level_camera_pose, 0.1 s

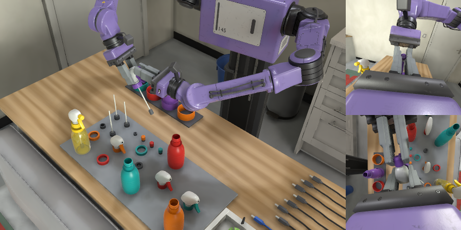R -128 689 950, 42 87 -27, -55 1 -84, 28. L -103 642 933, -84 -12 53, 54 1 84, 14. Base. Camera 945, 0 67 74, 100 0 0
R468672488542587473445501416028 L474661483416488553554501584014 B500500500

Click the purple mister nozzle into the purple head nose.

R470671487542587473446501416000 L473662485416490553553501585000
